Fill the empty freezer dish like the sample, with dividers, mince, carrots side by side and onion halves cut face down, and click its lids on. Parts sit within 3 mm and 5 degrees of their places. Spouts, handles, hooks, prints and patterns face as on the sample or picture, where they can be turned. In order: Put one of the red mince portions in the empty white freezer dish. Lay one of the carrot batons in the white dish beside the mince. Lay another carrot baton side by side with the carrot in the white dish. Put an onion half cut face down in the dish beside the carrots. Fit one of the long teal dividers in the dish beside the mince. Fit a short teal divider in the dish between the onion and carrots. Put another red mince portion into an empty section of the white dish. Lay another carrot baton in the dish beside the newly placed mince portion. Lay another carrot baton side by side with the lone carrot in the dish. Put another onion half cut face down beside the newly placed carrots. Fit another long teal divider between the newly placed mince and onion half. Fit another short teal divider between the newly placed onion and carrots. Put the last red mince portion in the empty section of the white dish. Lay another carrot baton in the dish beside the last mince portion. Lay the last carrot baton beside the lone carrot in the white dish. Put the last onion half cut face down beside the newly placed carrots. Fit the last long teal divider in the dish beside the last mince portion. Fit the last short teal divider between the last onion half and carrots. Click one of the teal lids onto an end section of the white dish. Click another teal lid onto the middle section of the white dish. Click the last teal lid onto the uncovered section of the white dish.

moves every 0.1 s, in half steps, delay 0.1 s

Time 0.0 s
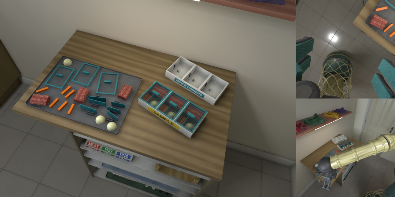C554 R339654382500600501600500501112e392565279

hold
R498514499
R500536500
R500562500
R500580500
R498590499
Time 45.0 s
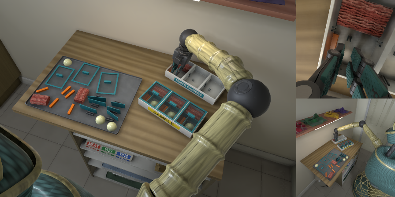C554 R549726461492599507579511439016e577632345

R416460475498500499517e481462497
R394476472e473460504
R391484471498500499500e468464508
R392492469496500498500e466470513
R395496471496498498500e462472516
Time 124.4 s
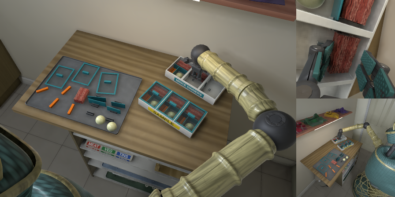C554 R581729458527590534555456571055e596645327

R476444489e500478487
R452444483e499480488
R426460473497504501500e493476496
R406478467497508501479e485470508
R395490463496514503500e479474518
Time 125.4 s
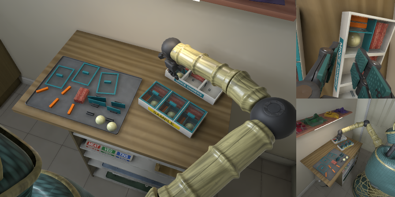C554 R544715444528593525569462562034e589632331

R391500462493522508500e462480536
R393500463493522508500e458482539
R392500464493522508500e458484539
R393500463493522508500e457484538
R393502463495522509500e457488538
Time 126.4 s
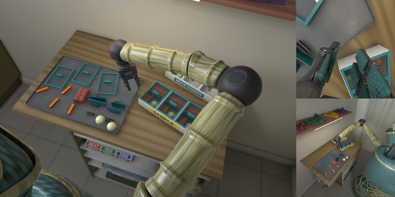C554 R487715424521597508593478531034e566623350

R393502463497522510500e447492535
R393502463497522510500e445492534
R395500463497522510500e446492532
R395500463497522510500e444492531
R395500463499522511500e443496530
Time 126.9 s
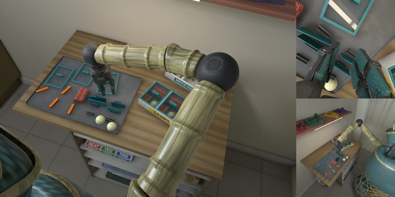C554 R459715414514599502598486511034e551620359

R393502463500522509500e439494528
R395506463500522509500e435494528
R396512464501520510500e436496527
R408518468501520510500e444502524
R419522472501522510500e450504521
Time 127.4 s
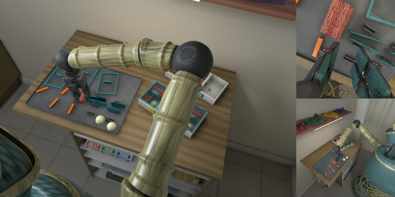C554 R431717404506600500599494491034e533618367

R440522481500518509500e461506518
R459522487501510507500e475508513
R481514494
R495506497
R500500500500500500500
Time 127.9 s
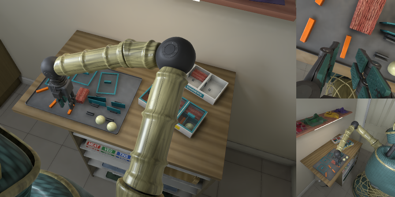C554 R416722399500600500598500479034e523619371

hold
R500502500
R500514500500502500500
R497528501
R497540501e493522512
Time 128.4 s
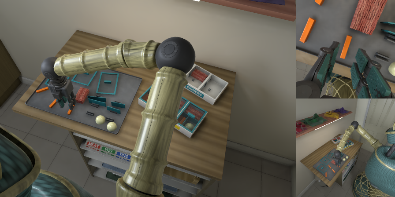C554 R416724399500600500598500478034e523620372

R499544502e495524513
R500538500e496520512
R500528500
R498518499
R500510500
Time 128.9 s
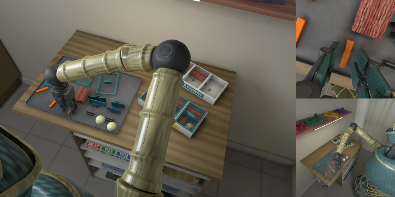C554 R416734399500600500597500478034e521625375

hold
R501500498
hold
hold
R500500500500500500475
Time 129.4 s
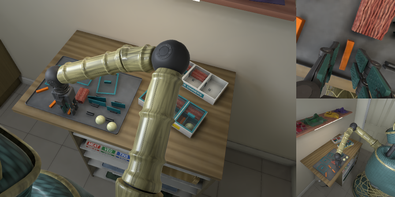C554 R416735399500600500597500478034e521625375

hold
hold
hold
hold
hold
R498478499
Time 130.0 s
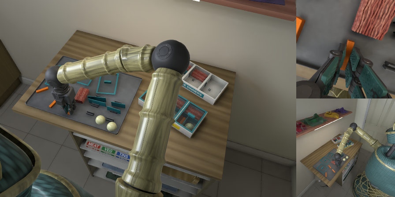C554 R416735399500600500597500478012e521625375

R500456500e511482488
R508434502e522474480
R523426508e534470475
R554432518500502500500e558474468
R581450526499504502500e579486463
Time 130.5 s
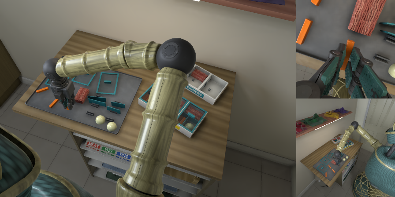C554 R418722400500600500597500478012e525619371

R599470531499506502500e590498460
R603482533501508503500e588504459
R602490535501508503500e585510460
R605494534501508503500e585512457
R607498533501510503500e580516457
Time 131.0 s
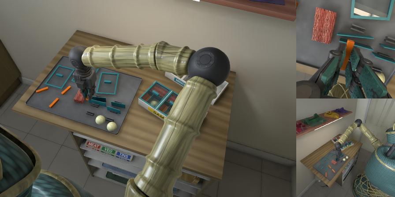C554 R443714408497600501596503472012e548619360

R605500532502510501500e576518457
R603500533502508501500e568520457
R602500535501508503500e565520456
R606498535501510503500e564520453
R605498532504510502500e558522456
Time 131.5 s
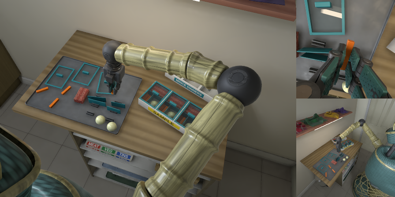C554 R472714417494600502593506464012e569625348

R605500534504508502500e555522457
R605500534501508503500e550522459
R605500534501510503500e544522460
R605500534504510502500e542522461
R605498534504510502500e537522465
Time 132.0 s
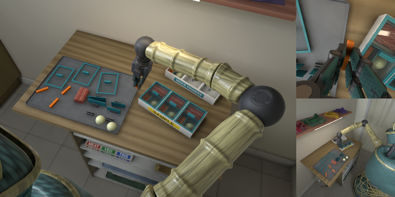C554 R501714426491600504589510456012e584631337

R605498534502508501500e533522468
R605500534502508501500e529522472
R605502534504510502500e526520473
R603502533504510502500e524520477
R605502534504508502500e521524482
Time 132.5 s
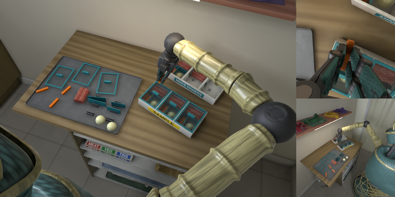C554 R530714435489599506585513449012e593637328

R602506535504508502500e517522486
R600512534502510501500e512522491
R591518529502510501500
R579522527504508502500
R556524519504506502500
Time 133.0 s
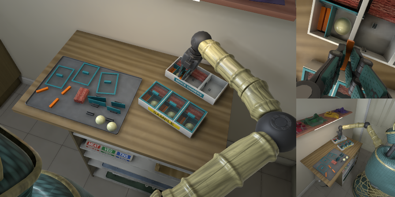C554 R557717444487599509580516442012e597643325

R537522511502506501500
R518514505
R504504502
hold
hold
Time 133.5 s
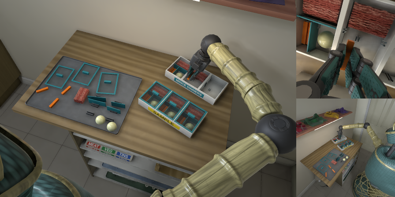C554 R567722447486598511578518439012e598646325

hold
hold
R497498501
hold
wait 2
R500514500
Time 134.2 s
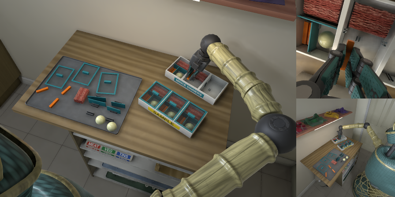C554 R566721447486598511578518439012e598646325

R500530500e503516504
R497542501e503522506
R496546503e502518505
R497540501e500516509
R496530500
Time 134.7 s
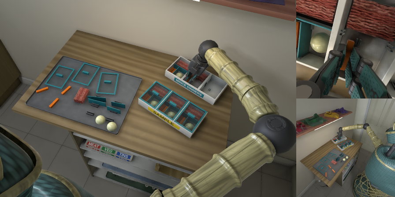C554 R566731448486598510578518440012e598649327

R497518501
R497510501
hold
R498500499
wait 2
R498500499500500500510
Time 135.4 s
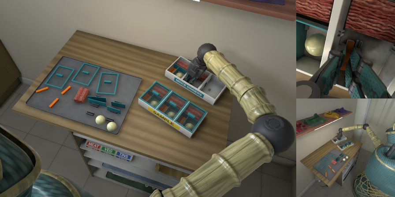C554 R566735448486598511578518440012e598651327

R498500499500500500504
R500494500
R501484498
R510480490499500497500
R527486476497500494500
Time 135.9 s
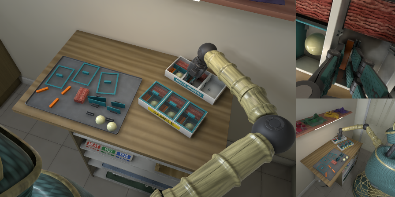C554 R566733448486598511578518440016e598651327

R530502473495500493500
R520518484495500493500e504506497
R500520500494500494500
R482510513
R476500514
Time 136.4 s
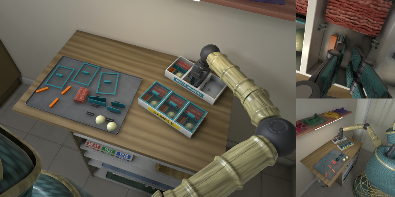C554 R572735444491599507578511439016e599650325

R484496509
R493498505
hold
hold
R496498503
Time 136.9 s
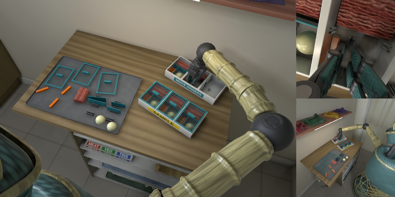C554 R568735446492599506578510439016e597649328

hold
R500498500
hold
R502488496
R502468496
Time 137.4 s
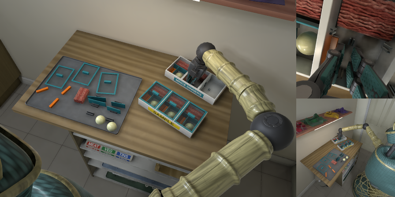C554 R568735446492599506578510439016e597649329

R498444495e503482486
R490424493e501476485
R465430490e497470489
R424446489e490470501
R395468489500498500517e484474512
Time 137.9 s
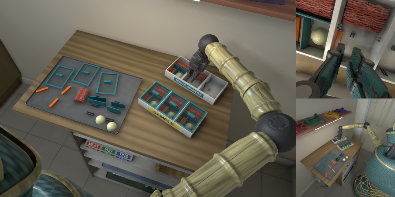C554 R566721445492599507578511439016e597644326

R384482487e481478519
R385490486e479482523
R387496486501498503500
R386498488
R384498487499498502500e469482533
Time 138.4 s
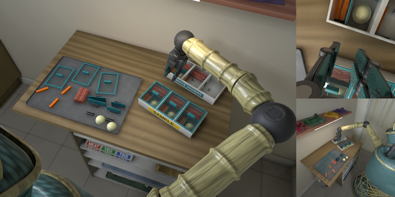C554 R536716441491599507579511440033e592638330

R383498485499498502500e468486535
R383502485501498503500e464484537
R386498488501498503500e461482538
R387498486501498503500e458484541
R385500486501498503500e453484541
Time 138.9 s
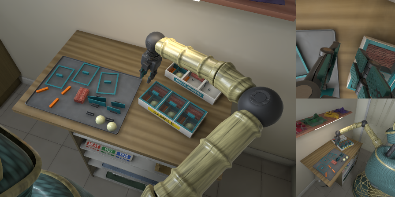C554 R505715438490599508580512441033e582632340

R387500486501498503500e449484543
R387500486501496503500e444484545
R384498487e439484546
R384500487e437486545
R385500486502498501500e435486544
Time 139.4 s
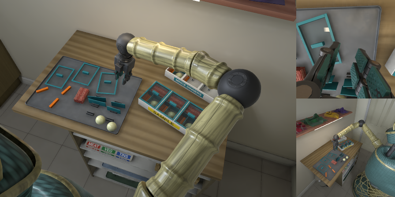C554 R474716434489599508581514443033e567627352

R387500486e432488543
R385498486501498503500e427488542
R385500486501498503500e426490540
R387500486501498503500e422492540
R387504486501498503500e418496538
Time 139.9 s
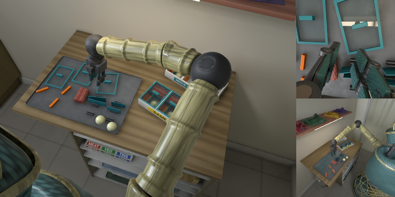C554 R443715430488599509582515444033e547624364

R386508488501498503500e416498537
R393512488e417502535
R404516489502498501500e425504530
R423518490502498501500e440508522
R445520493501498503500
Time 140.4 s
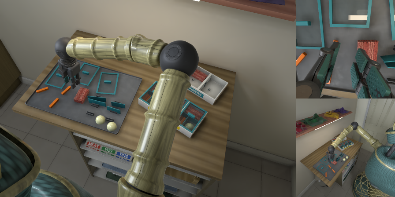C554 R414718427487599509583516446033e525623373

R468516496
R485508499
hold
hold
hold
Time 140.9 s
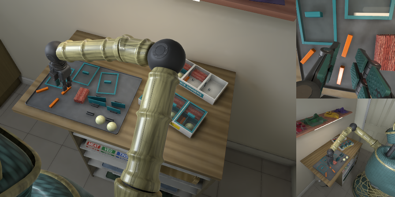C554 R406721426485599509583517447033e518625375

R503500499
R502502501
R501516503
R497530505
R494542506e491524513
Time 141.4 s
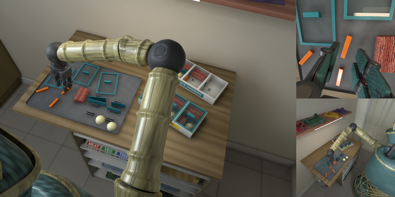C554 R406724426485599509583517447033e518625376

R493546505e490528515
R495542502e489522512
R495532502e491516509
R496520500e494512506
R497510501
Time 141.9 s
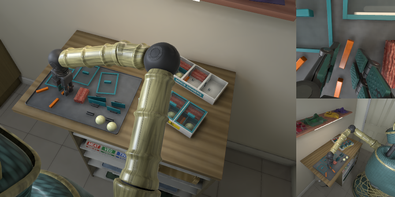C554 R405734427486599509583517447033e515631379

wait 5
R501500498
hold
hold
hold
R500500500500500500476
hold
hold
hold
hold
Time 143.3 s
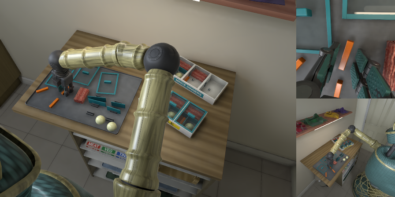C554 R405735427485598509583517447033e515632379

hold
hold
hold
hold
hold
R500478500
